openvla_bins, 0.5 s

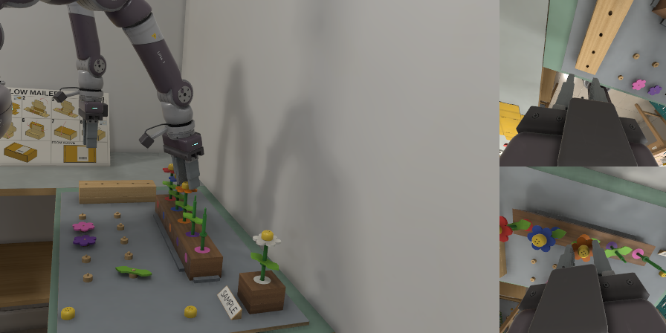R -152 35 1135, 7 91 41, 71 24 -66, 36. L -469 -71 1354, -10 97 24, 51 26 -82, 33. Base. Camera 491, 10 -96 -25

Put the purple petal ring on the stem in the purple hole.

123 115 122 128 134 132 99 128 128 128 128 128 128 89 128 128 128
